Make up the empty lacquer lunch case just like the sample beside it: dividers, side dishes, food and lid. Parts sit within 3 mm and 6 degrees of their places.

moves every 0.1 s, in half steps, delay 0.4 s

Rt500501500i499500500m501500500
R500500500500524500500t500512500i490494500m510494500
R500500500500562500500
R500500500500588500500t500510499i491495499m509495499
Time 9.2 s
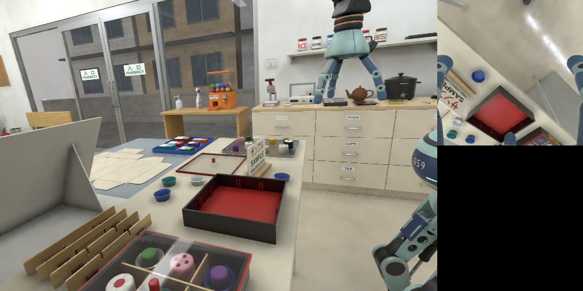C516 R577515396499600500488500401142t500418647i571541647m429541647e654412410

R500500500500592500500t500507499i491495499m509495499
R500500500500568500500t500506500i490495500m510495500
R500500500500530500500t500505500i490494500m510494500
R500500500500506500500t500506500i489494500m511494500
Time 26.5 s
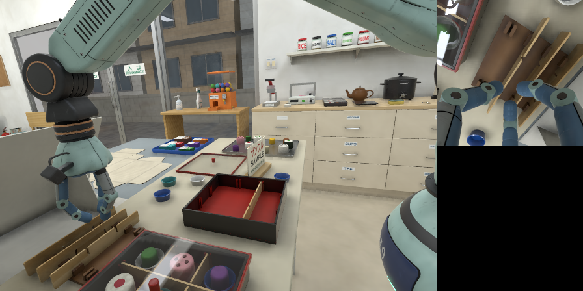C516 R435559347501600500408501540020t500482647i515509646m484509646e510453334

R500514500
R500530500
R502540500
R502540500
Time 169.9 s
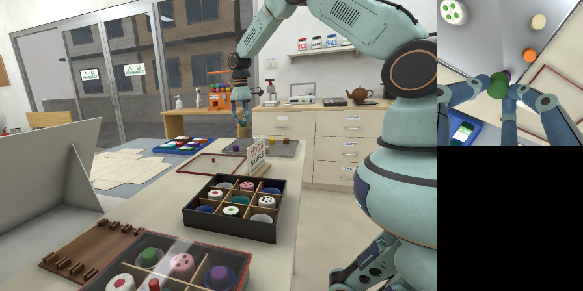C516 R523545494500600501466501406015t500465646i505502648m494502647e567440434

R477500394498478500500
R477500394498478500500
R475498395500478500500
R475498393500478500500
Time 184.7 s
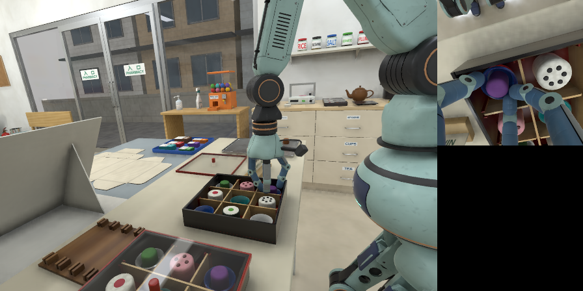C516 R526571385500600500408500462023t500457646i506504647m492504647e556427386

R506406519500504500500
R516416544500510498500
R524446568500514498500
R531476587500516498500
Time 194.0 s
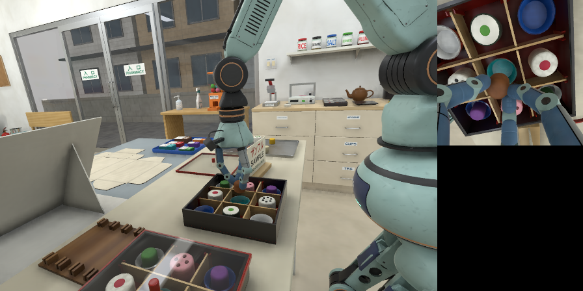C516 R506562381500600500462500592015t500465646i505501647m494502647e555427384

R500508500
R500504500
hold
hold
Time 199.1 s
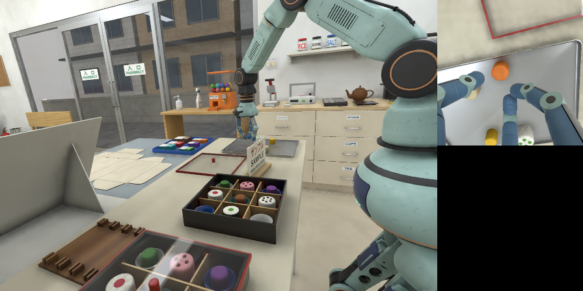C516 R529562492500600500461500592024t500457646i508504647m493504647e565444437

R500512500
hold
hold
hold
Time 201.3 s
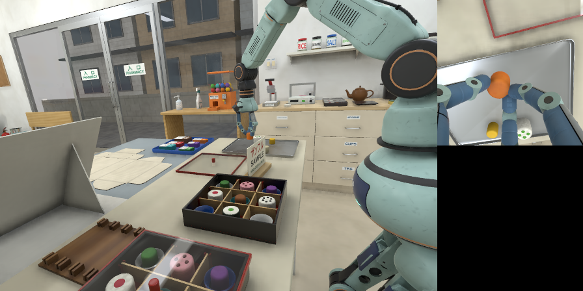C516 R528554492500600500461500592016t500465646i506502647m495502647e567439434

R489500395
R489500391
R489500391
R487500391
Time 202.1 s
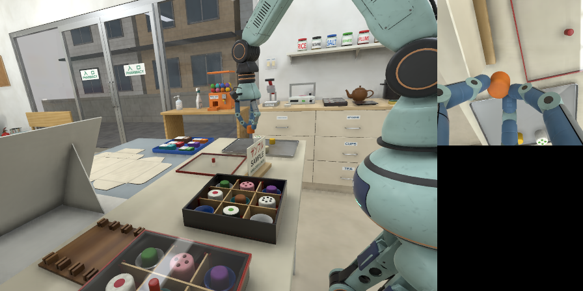C516 R524541453500600501461499592016t500465646i506502647m495502647e573421409

R489500393
R489500391
R489500393
R487500394
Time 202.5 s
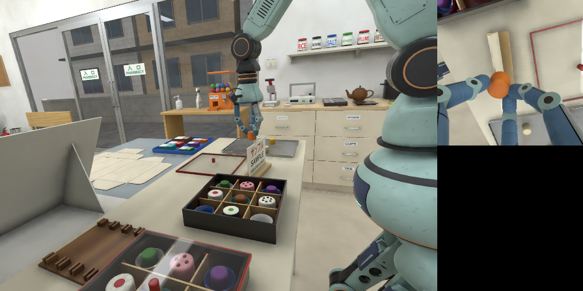C516 R522541429500600501461499592016t500465646i506502647m495502647e576417398

R487500393498500500500
R487500393
R487500391
R487502391498500500500
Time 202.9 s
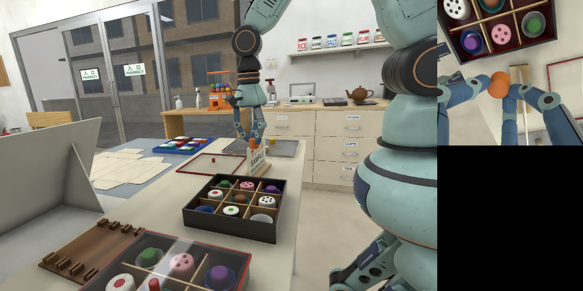C516 R520541405500600501461499592016t500465646i506502647m495502647e577415391

R487506393
R486514402
R490548431
R493580459
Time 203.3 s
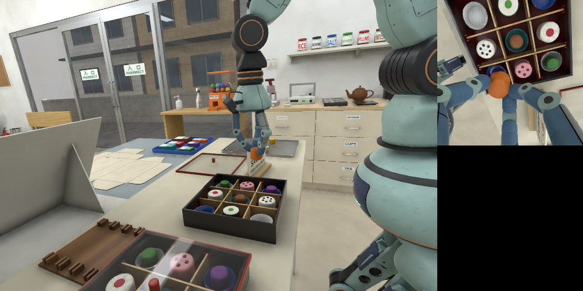C516 R517541382500600501462499592016t500465646i506502647m495502647e577415384

R497582484
R498562498
R500532502
hold
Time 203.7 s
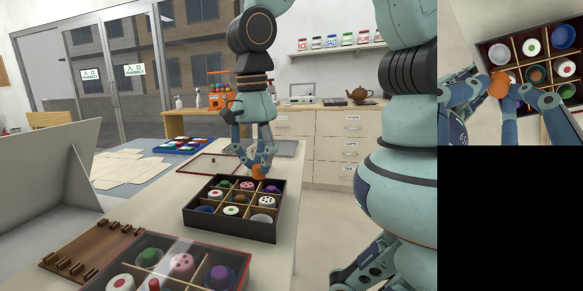C516 R515546361500600501461500592016t500465646i506502647m495502647e570418377

hold
R500500500
R500504500
R502518500
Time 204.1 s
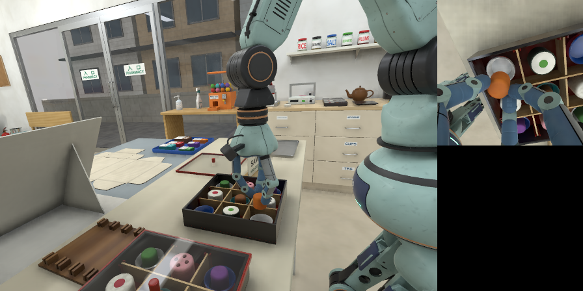C516 R515560359500600500462500592016t500465646i506502647m495502647e560424374

R504534500
R502542500
R500540500
R500530500
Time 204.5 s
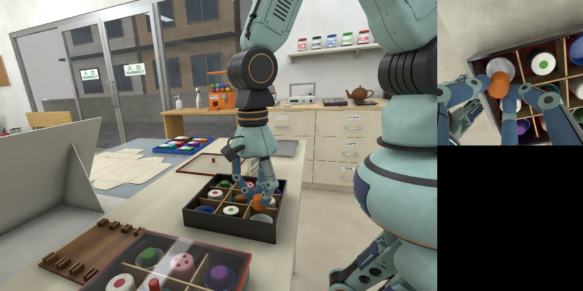C516 R515560359500600499462500592016t500465646i506502647m495502647e559424374

R500520500
R502510500
hold
hold
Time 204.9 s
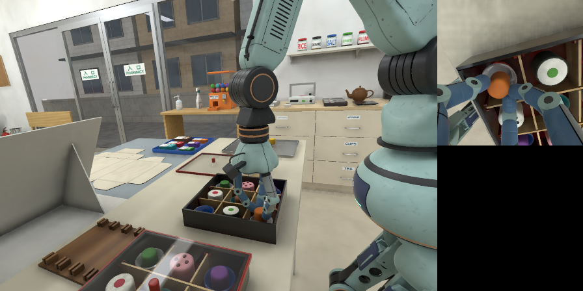C516 R515569359500600499462501592016t500465646i506502647m495502647e553428373

hold
Rt500493500i501502500m498502500
hold
Rt500493500
Rt500494500
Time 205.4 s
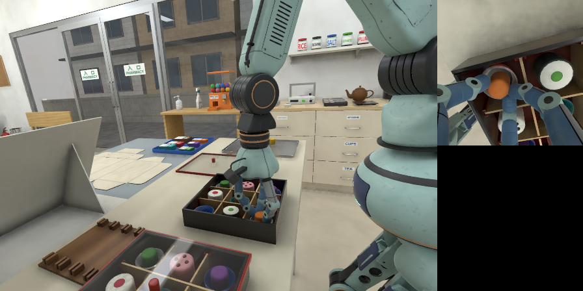C516 R515571359500600499461500592016t500465646i506502647m495502647e552430372

Rt500498501m500501500
Rm500502500
Rt500502500
Rm500503500
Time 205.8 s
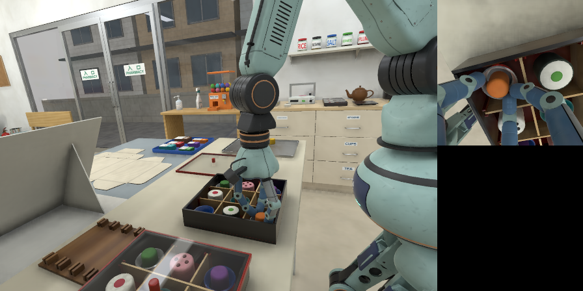C516 R515571359500600499461501592023t500457646i508504647m493503647e552430372

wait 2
R500474500
R500446500
R500418502m500499500
R501402506502502500500
R510408529502510498500m500498500
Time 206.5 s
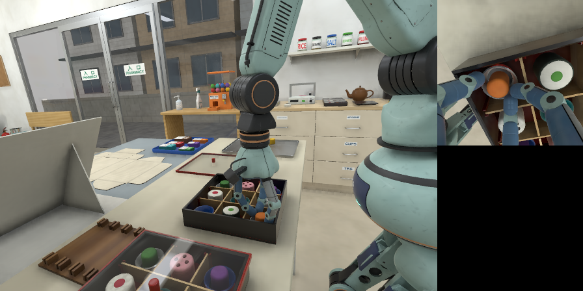C516 R515570359500600500462501592024t500457646i508504647m493505646e552430372

R519424556500520498500
R525458580500524498500
R530486599500526498500
R533500603500526500500
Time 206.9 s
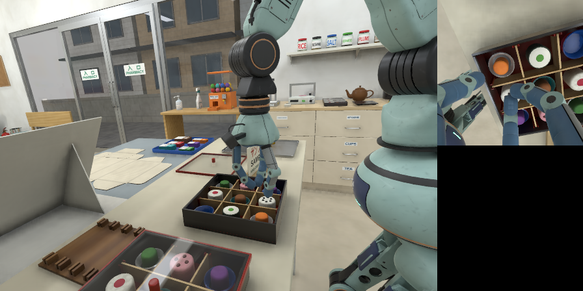C516 R516551361499600500463500593024t500457646i508504647m493505647e564421375

R533500603502526500500
R533500603502526498500
R533502607502526498500
R531502605502526500500
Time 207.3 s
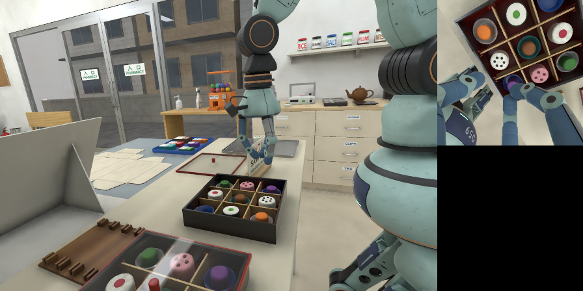C516 R522544379500600499481501598024t500457646i508504647m492504647e577415383

R533502607502526500500
R533500603502526498500
R533500603502526498500
R533502603502526500500
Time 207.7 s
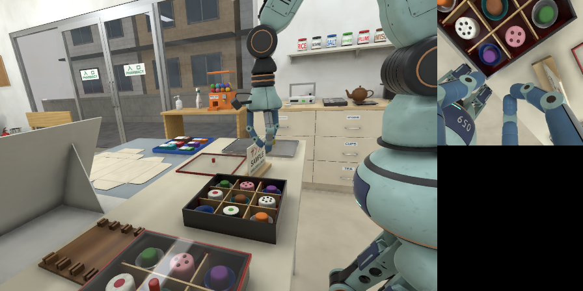C516 R529544402500600499500501600024t500457646i508504647m492504647e582413389

R533502605502524498500
R533502605502524498500
R531502605504526498500
R531502605504526498500
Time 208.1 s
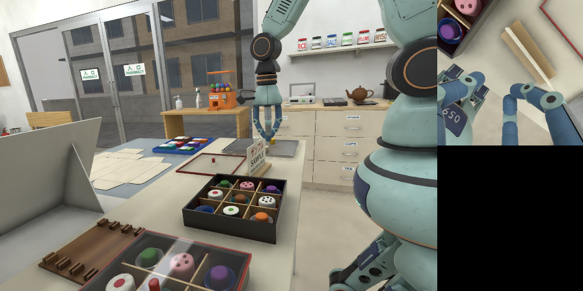C516 R536543425500600499520501598024t500457646i508504647m492504647e583414395

R531502605502526500500
R533502605502526500500
R533502607502526498500
R533502605502526498500
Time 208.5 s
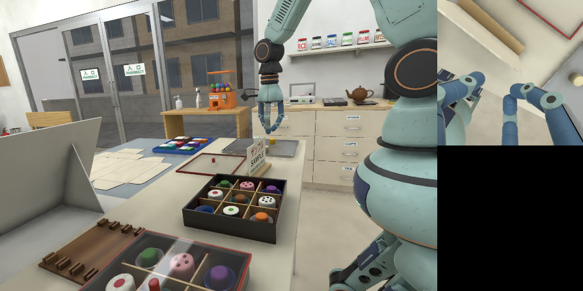C516 R543543448500600499538501592024t500457646i508504647m492504647e582416403

R533502605502524498500
R533502607502526500500
R533502605502526500500
R533502605502526498500
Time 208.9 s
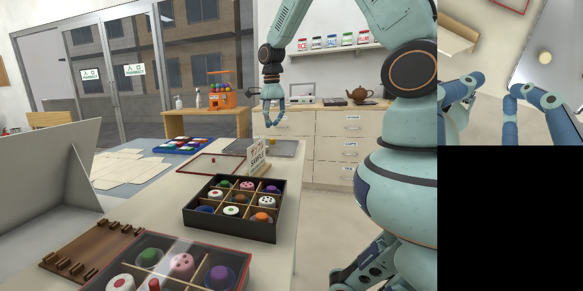C516 R550543471500600499556501583024t500457646i508504647m492504647e581420415

R531502603502526498500
R531504605502524500500
R531512601502524500500
R524544572502522500500
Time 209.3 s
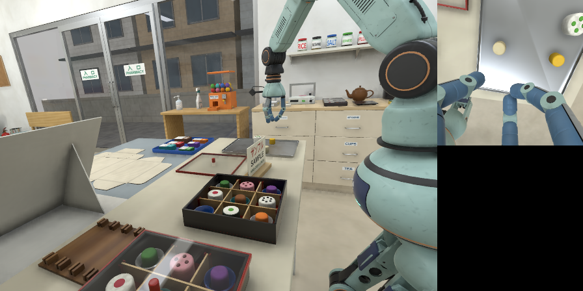C516 R558543494500600499571501571024t500457646i508504647m492504647e582427428

R514576543502518500500
R506580519
R502564504
R498536498
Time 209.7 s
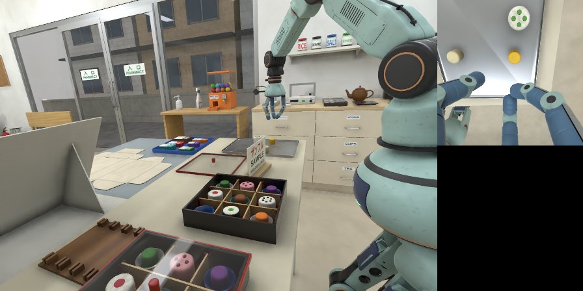C516 R565546516500600499583500556024t500457646i508504647m492504647e584437442

R498510498
hold
hold
R500518502
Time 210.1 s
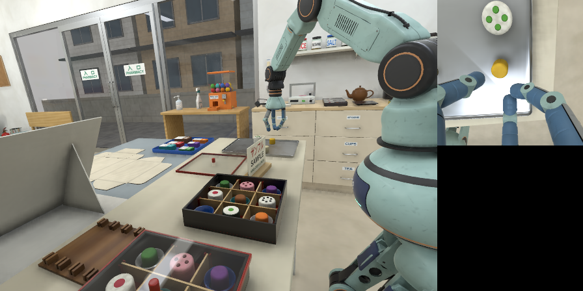C516 R566561520500600500586500551024t500457646i508504647m492504647e584447451

R500536502
R500542502
R500540500
R500532500
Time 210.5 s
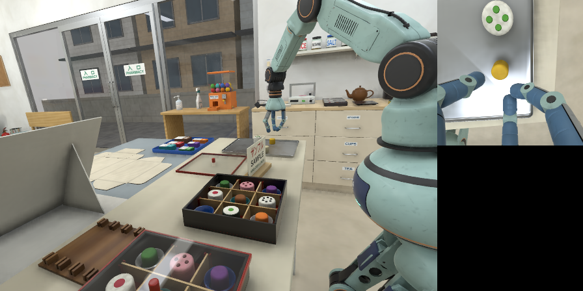C516 R566561520500600500586500551024t500457646i508504647m492504647e583448451

R500522500
R500510500
hold
hold
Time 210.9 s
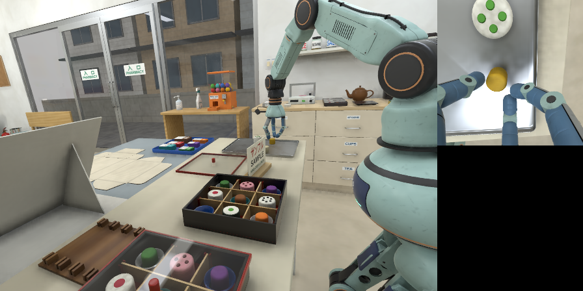C516 R566570520500600500586500551024t500457646i508504647m492504647e582452454

R500500500t500504500i496498500m504498500
hold
Rt500504500
Rt500504500
Rt500504501
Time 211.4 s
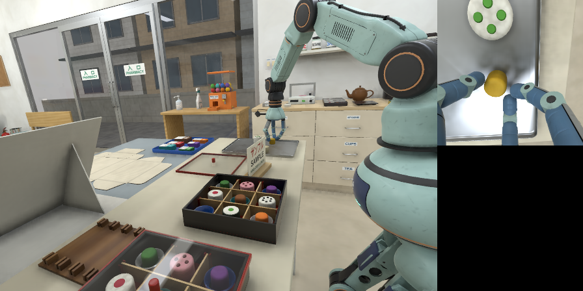C516 R566572520500600500586500551024t500457646i508504647m492504647e582454455

Rt500505500
Rt500501499i494498497m506498497
R500498500t500504498i490495494m510495494
R500484500t500508498i486493492m514493492
